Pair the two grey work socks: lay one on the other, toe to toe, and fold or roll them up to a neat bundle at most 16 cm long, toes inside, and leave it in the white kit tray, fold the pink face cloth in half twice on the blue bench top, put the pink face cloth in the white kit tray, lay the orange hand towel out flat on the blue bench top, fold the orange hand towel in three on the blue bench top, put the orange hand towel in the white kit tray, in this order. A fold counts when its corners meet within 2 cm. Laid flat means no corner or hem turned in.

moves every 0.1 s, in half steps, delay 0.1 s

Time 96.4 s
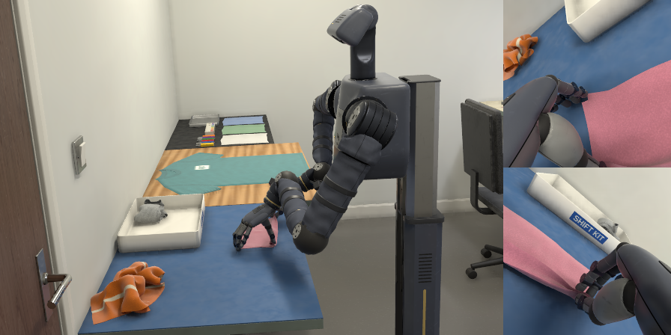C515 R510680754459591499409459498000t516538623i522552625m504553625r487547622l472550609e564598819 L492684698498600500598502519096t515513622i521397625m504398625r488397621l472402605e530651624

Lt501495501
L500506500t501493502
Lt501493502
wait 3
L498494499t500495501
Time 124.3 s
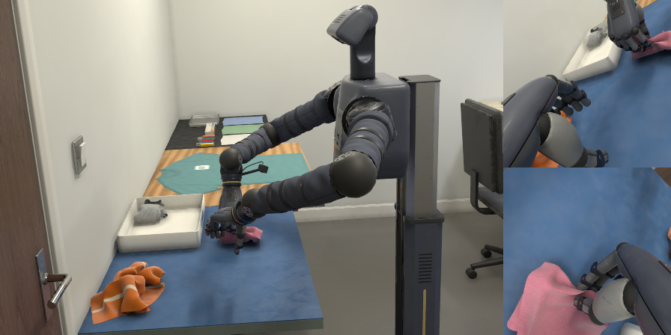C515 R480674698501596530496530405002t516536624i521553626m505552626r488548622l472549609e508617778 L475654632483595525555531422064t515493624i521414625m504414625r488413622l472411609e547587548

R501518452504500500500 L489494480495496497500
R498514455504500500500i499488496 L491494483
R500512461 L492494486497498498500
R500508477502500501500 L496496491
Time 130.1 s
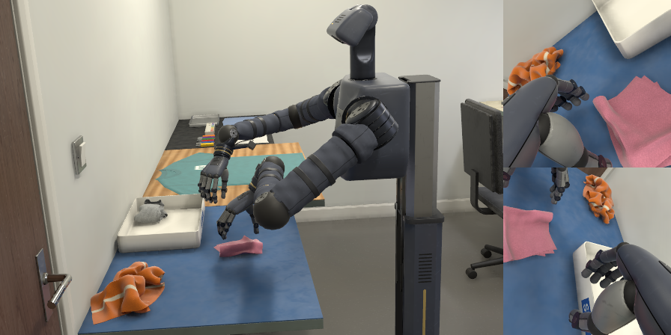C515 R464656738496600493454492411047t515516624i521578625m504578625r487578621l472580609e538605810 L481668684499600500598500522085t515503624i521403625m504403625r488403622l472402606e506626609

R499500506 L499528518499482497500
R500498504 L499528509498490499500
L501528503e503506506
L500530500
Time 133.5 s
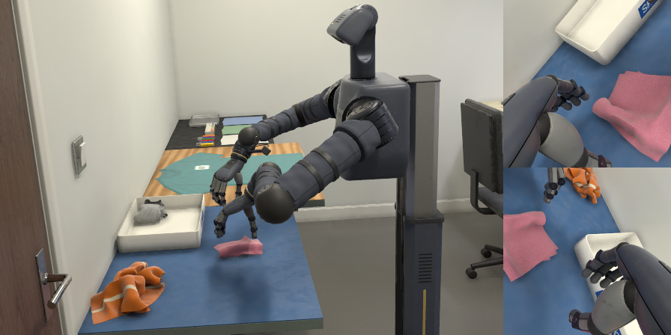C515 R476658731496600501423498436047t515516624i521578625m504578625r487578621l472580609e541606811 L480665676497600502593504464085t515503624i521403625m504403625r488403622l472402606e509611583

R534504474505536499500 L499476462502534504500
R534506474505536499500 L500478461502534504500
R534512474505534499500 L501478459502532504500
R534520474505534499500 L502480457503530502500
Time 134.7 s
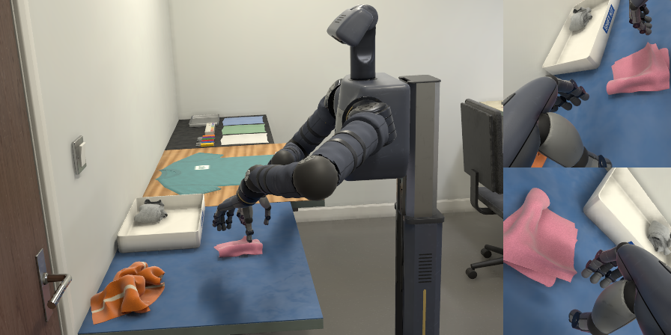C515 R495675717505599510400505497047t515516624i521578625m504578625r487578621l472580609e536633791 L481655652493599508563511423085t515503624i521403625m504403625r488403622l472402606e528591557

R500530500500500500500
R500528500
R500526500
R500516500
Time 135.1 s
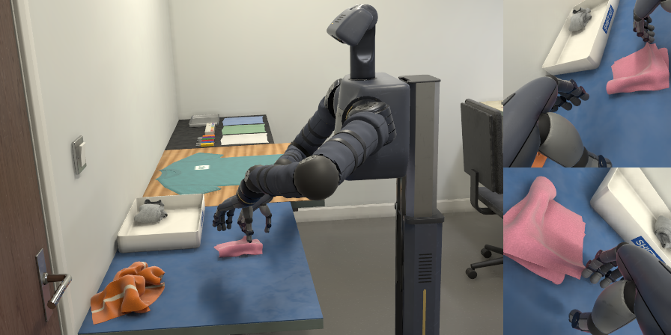C515 R495681717505599511400505497047t515516624i521578625m504578625r487578621l472580609e538634791 L481655652493599508563511423085t515503624i521403625m504403625r488403622l472402606e528591557

R502506501
hold
hold
Ri500499500
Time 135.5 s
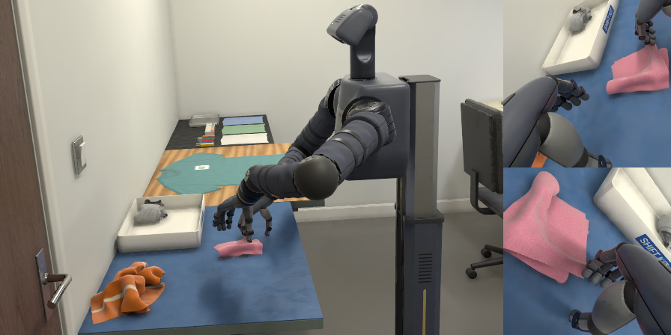C515 R495683717505599510400505497047t515516624i521577625m504578625r487578621l472580609e538634791 L482655652493599508563511423085t515503624i521403625m504403625r488403622l472402606e528591557

R500502500
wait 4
R503502499500502500500
R508502498500504500500
R512502495501506498500i499499501
R515502495501506498500
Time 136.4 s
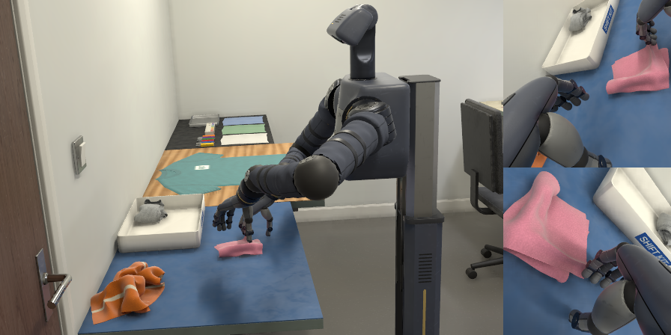C515 R496683716505599510400505500047t515516624i521578625m504578625r487578621l472580609e539636790 L482655652493599508563511423085t515503624i521403625m504403625r488403622l472402606e528591557

R515502495500506500500
R515504495500506500500
R512504495
R507504500501502498500i501499499
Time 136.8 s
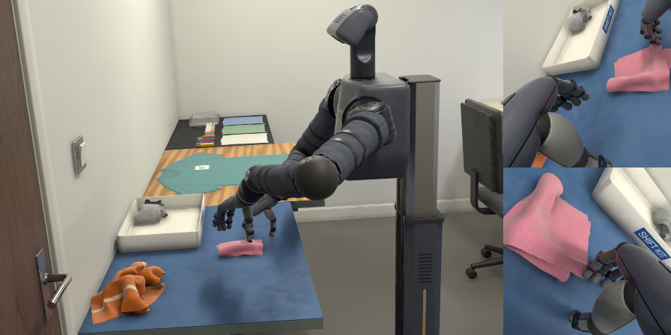C515 R499683715504599510400504504047t515516624i520578626m504578625r487578621l472580609e540637789 L482655652493599508563511423085t515503624i521403625m504403625r488403622l472402606e528591557

R502504501
Ri501499499
Ri501499500
R502492501498500499500 L501500505t500491500i500508500m500509500r500508500l500504502
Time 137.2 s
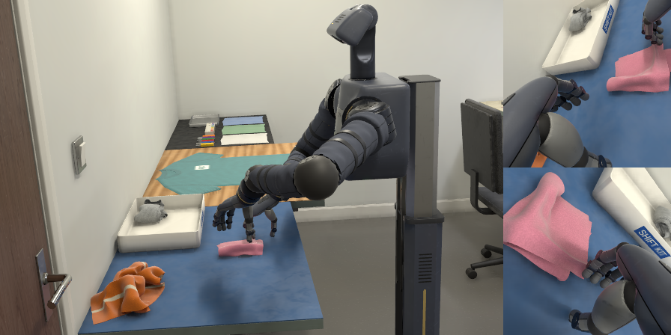C515 R499683715505599510400504504047t515516624i521577625m504578625r487578621l472580609e540638788 L482655652493599508563511423085t515503624i521403625m504403625r488403622l472402606e528591557

R501474503495502497500 L504500514t500488500i500512500m500512500r500511500l500507503
R495460509495498497500 L507500520t500488500i500512500m500512500r500511500l501508503
R490456517494490499500i500501500 L508502526497498501500t500489500i500511500m500512500r500511500l501510502
R483462529493482500500 L510506531495496501500t500489500i500512500m500512500r500512500l500513501
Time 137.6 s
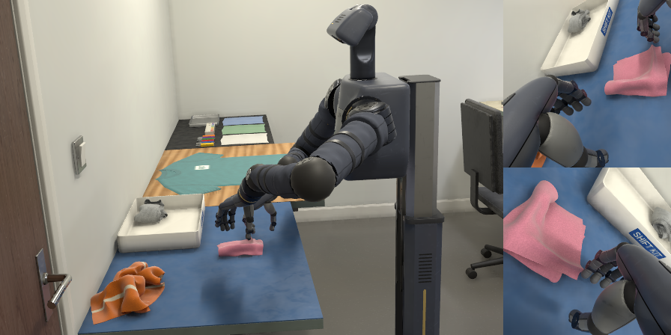C515 R498675717506600507400506501046t515516624i521577625m504578625r487578621l472580609e539634792 L483655656493599508563510423059t515490624i521417625m504417625r488415622l473411609e526593559

R478468541495474501500 L512506535493496505500t500490500i500510500m500510500r500511500l500513500
R474470548494468503500 L513506538494496506500t500497500i500505500m500505500r500505500l500504500
R473470549494466503500 L513506538494494506500t500498500i500502500m500502500r500503500l500504500
R472470548494464503500 L513508538493494508500t500501500l500502500
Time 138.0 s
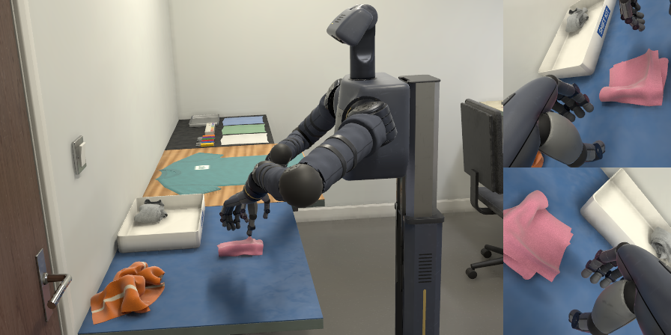C515 R493669727503600504402504478047t515516624i521577625m504578625r487578621l472580609e544619806 L485657664489599502566509425042t515483625i521426626m504426625r488425622l473421609e519598565

R472472548494464503500 L513506538493494508500t500496499i499504499m500502499
R471474546494466503500 L512506542493494505500t500497500i500501500m500501500e460522548
R471478538495466501500 L513510545493494505500t500494500i500503500m500501500e458522556
R467482532495466501500 L512512547491494507500t500501500i500499500m500499500
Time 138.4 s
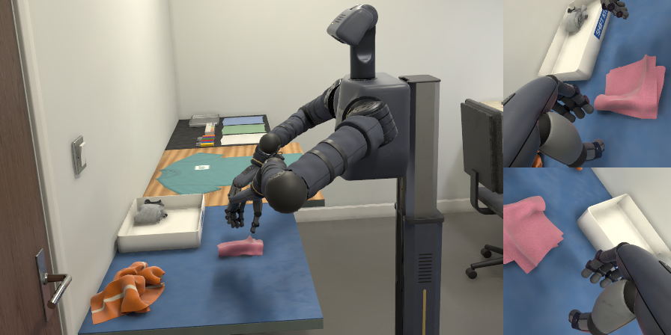C515 R486663736501600500412501453047t515516624i521577625m504578625r487578621l472580609e550603815 L488658673485599497569508428036t516479624i521428625m504427625r488426622l473424609e511604576

R466486526495466504500 L515514550490494506500t499501500i500499500
R467488525495466504500 L515512553490494506500
R468488523495464504500 L515512553490494508500
R467488520495464504500 L514512552490494508500
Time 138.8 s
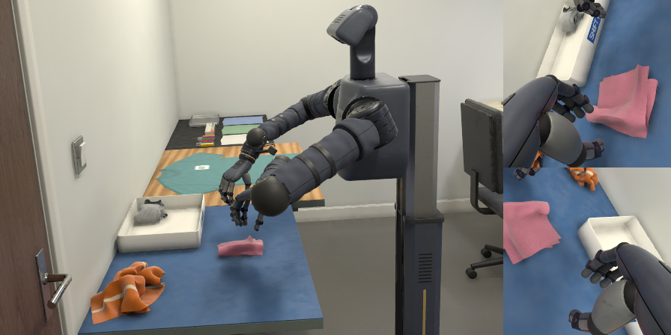C515 R479660741499600497428497431047t515516624i521577625m504578625r487578621l472580609e550597817 L491661684480597489572507431038t515480624i521427625m504426625r488426622l473424609e503611592

R467490520496466502500 L513514554490494506500
R467490520496466502500 L514514555490494506500e481520588
R470490520497466505500 L517516558490494508500e486520591
R477492516498474503500 L517522558490494508500e493522591
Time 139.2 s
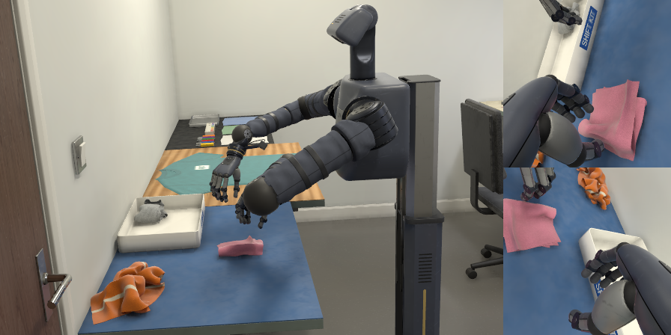C515 R471658746497600493448493415047t515516624i521577625m504578625r487578621l472580609e547598816 L493664696476595480575505434038t515480624i521427625m504426625r488426622l473424609e499617612

R485492510497484501500 L515526557490494508500
R494496503499490502500 L511528553490494508500
L509528547491496507500
R500500500500500500500 L507520532494498506500
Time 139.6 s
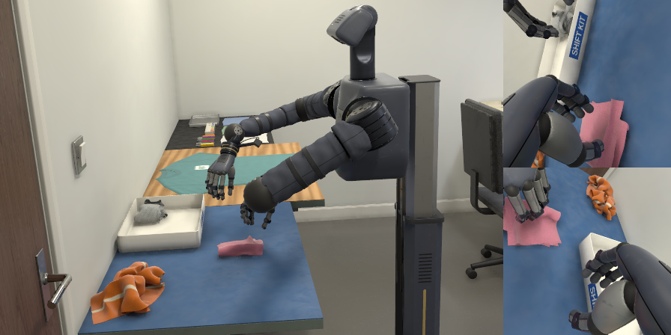C515 R469657747497600492455491411047t515516624i521577625m504578625r487578621l472580609e545599815 L496671707472592472578505437038t515480624i521427625m504426625r488426622l473424609e500622629

L504508514
hold
hold
R501500498
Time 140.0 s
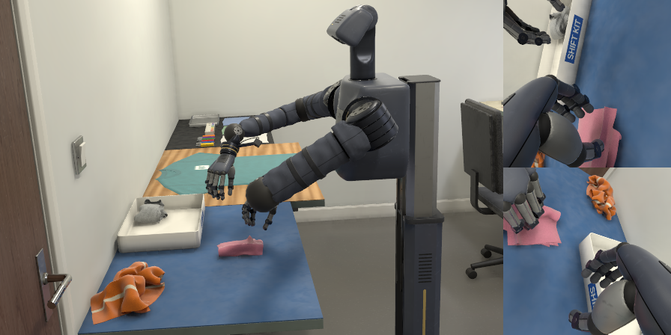C515 R469657747497600492455491411047t515516624i521577625m504578625r487578621l472580609e545599815 L496672709471591471578505437038t515480624i521427625m504426625r488426622l473424609e501622632

L500500500
L500510500
L500530500499498497500
L498540499
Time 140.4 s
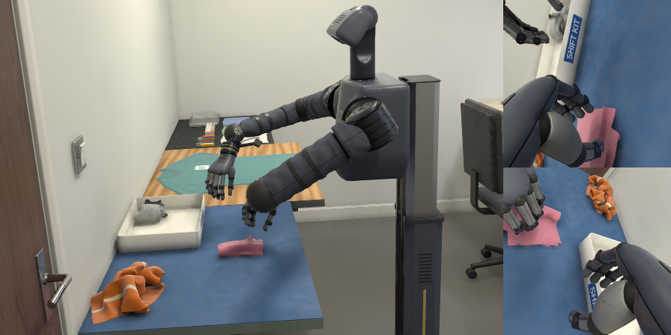C515 R469657747497600492455491411047t515516624i521577625m504578625r487578621l472580609e545599815 L496675709472591471578504438038t515480624i521427625m504426625r488426622l473424609e502624632

L500538500e506508501
L500532500
L500526500500500500500
L500520500
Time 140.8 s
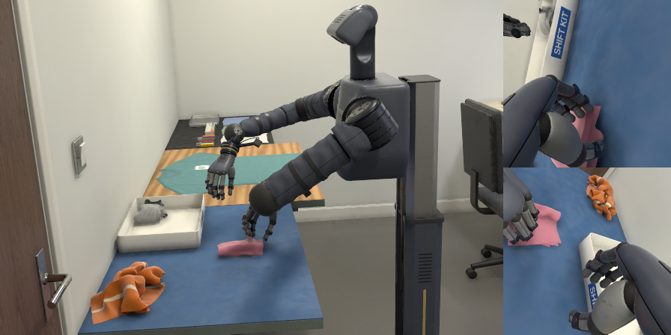C515 R469657747497600492455491411047t515516624i521577625m504578625r487578621l472580609e545599815 L496682709472591470578504438038t515480624i521427625m504426625r488426622l473424609e503626632

hold
Lm500501501
Li500499500
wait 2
Li500498501
L501502498
hold
L501504498m500501499
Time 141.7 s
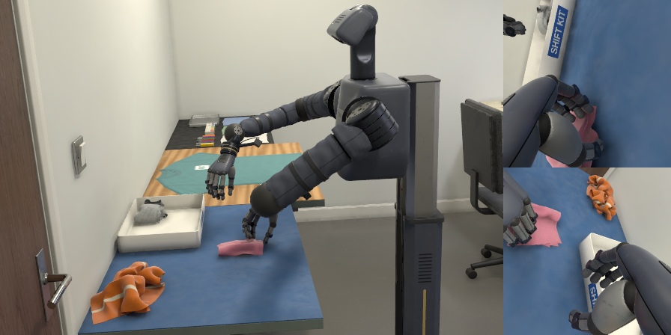C515 R469657747497600492455491411047t515516624i521577625m504578625r487578621l472580609e545599815 L496683709472591471578504438038t515480624i521427625m504427625r488426622l473424609e503626632

hold
Li501498500
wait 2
Lt500495500i500505500m500504500r500505500l500505500
L502504497497504498500
L505502496t500495500m500504500
L506504494499504497500t500496499m500501500r500505500l500505500
L506504494499504497500t501490498i500505499m500502500r500505500l500505500
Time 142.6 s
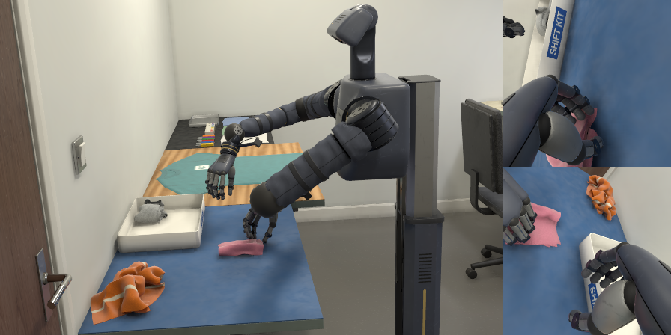C515 R469657747497600492455491411047t515516624i521577625m504578625r487578621l472580609e545599815 L496683709472591471577503436029t515475624i521431625m504431625r488431622l472429609e503626631

Lt501484496i500508498m500504499
Lt501486496i500508498
Lt501492498m500504499r500502500l500502500
Lt500500501i500501500m500502500r500503500l500503500
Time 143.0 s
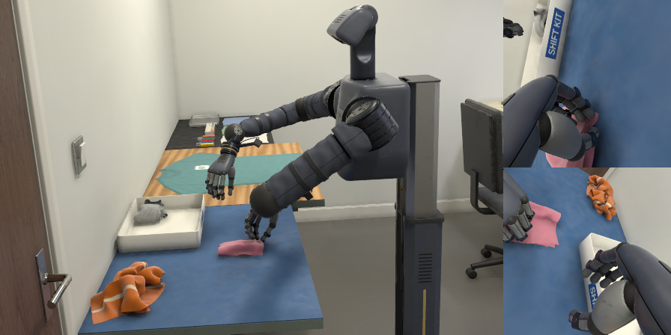C515 R469657747497600492455491411047t515516624i521577625m504578625r487578621l472580609e545599815 L497683709472591471576503435009t516460620i520439623m504434624r488436622l472434609e503626631

Lt499515504i501492502m500497501r500496500l500496500
Li501491503
Li501490502m500497501
Li501491502
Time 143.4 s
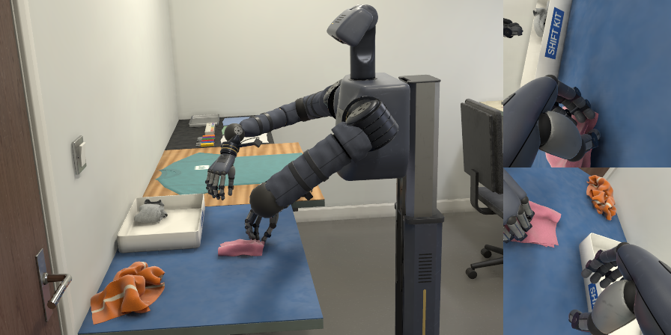C515 R469657747497600492455491411047t515516624i521577625m504578625r487578621l472580609e545599815 L497683709472591471576503435023t515472624i521435625m504432625r488433622l472431609e503626631

hold
hold
Li501495501
Rt500501500r500497500l500497500 L498496499
Rt500506500i499497500m500498500 L498478499501502498500
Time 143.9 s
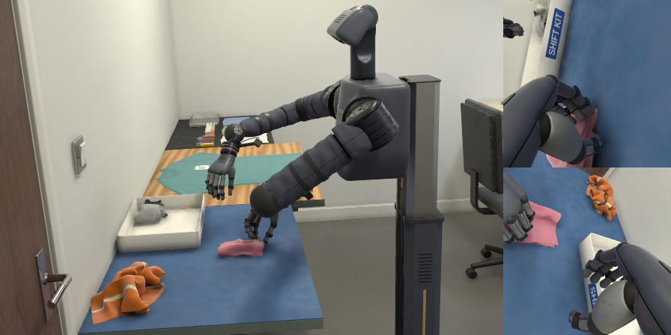C515 R469657747497600492455491411047t515516624i521577625m504578625r487578621l472580609e545599815 L497683709472591471576503435028t515474624i521431625m504432625r488432622l472430609e503626631

Rt500502500i500499500m500499500 L498474499i500499501
Rt500508500i500496500m500497500 L500486500i500503500
Rt499500500i500499500 Li499505499
Rt500505500i500497500
